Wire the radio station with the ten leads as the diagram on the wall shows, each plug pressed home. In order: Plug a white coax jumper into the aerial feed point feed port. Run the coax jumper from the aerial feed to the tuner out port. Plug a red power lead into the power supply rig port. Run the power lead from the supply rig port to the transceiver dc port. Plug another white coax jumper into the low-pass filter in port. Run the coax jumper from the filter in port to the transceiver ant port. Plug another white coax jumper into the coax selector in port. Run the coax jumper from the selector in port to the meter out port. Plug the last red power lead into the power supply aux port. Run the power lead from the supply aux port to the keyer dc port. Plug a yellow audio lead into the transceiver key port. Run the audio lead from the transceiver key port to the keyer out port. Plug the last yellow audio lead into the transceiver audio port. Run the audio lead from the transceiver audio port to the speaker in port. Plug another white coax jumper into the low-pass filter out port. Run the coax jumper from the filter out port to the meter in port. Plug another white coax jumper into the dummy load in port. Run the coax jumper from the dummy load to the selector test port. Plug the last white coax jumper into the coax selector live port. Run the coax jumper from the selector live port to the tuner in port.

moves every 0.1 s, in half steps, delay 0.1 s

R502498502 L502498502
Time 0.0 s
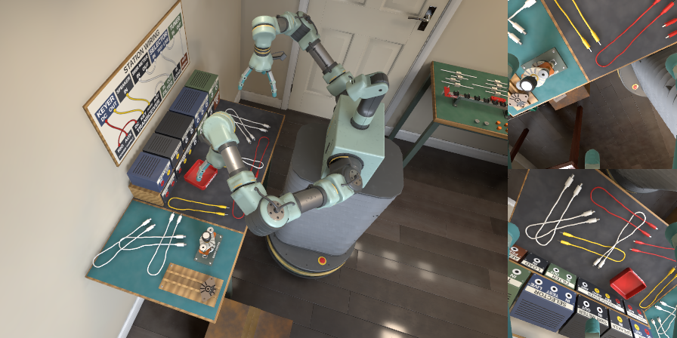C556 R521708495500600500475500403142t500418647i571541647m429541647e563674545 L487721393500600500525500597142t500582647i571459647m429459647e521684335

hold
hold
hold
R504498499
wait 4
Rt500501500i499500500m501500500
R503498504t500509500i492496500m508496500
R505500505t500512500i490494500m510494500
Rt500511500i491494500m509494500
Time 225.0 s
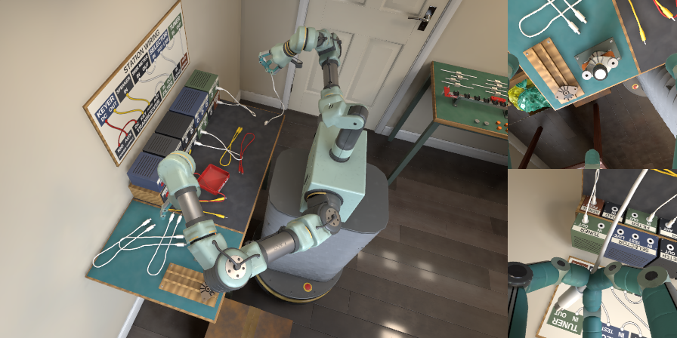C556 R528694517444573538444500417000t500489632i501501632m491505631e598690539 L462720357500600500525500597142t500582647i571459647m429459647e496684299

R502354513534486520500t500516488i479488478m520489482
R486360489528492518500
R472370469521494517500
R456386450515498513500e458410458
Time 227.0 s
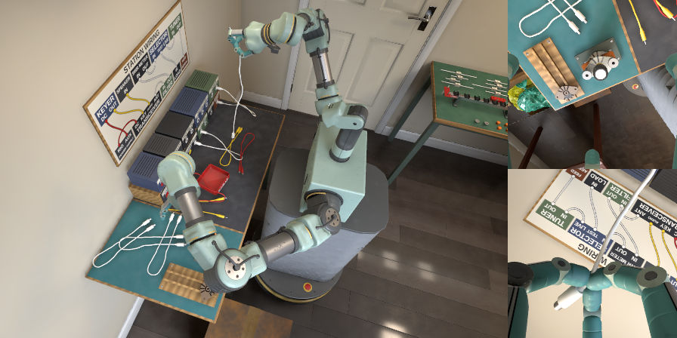C556 R495655483430553548449511414000t500489632i501501632m492505631e568652510 L462720357500600500525500597142t500582647i571459647m429459647e496684299

hold
B500502505
B502508519
B505517537
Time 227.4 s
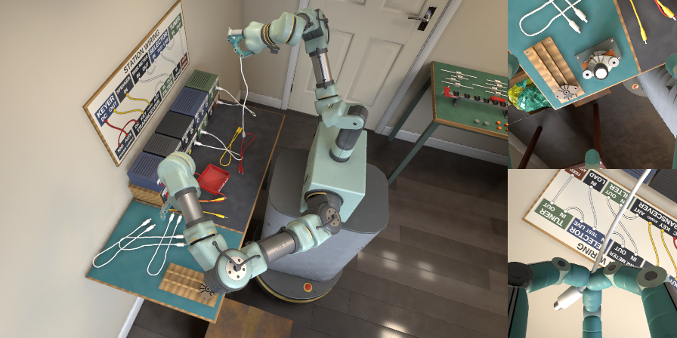C556 R494655481429553546451510413000t500489632i501501632m492505631e566652509 L463720354500600500523500597142t500582647i571459647m429459647e497684296

B506524553
B507528562
B507528564
B507526558
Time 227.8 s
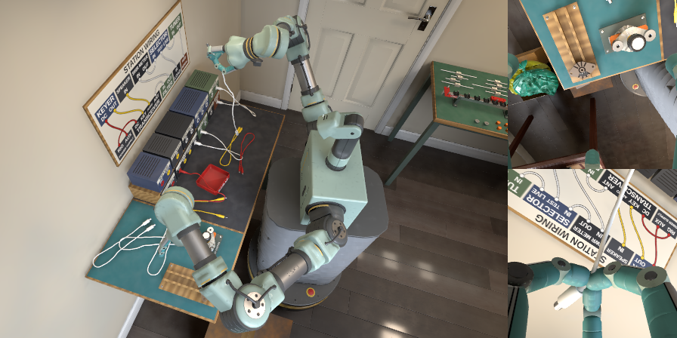C556 R472655447422553532469511406000t500489632i501501632m492505631e541652492 L467721317500600501504499600142t500582647i571459647m429459647e511684272

B505520546
B503513529
B501505512
hold
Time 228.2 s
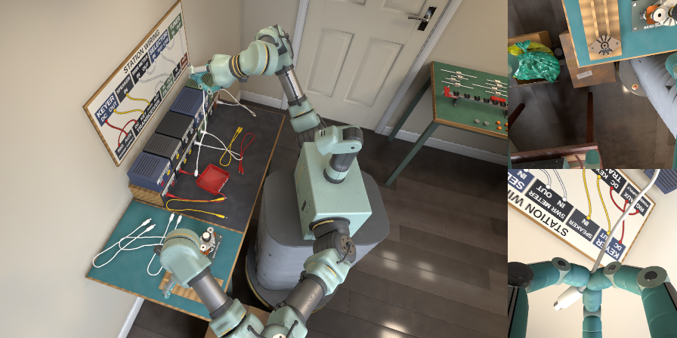C556 R468654435419553526476511404000t500489632i501501632m492505631e530652483 L471720304500600500497500600142t500582647i571459647m429459647e520684259

hold
hold
hold
hold
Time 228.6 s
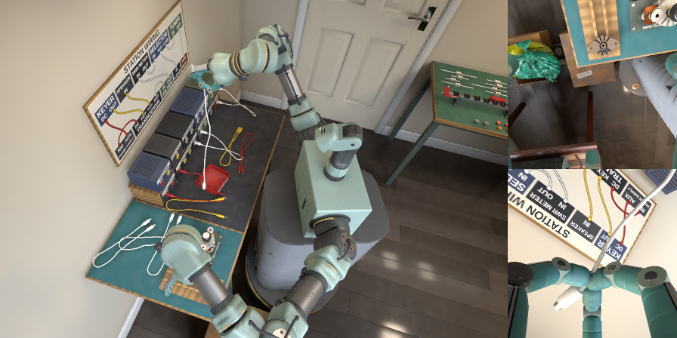C556 R467655436420553526476511404000t500489632i501501632m492505631e530652482 L471720305500600500497500600142t500582647i571459647m429459647e520684260

hold
hold
hold
hold
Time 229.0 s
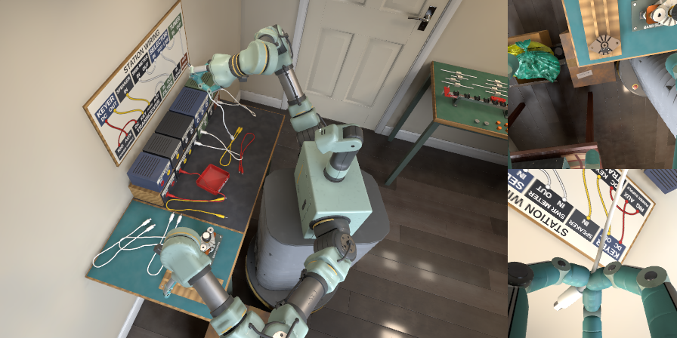C556 R467655436420553526476511404000t500489632i501501632m492505631e530652482 L471720305500600500497500600142t500582647i571459647m429459647e520684260

hold
hold
hold
hold
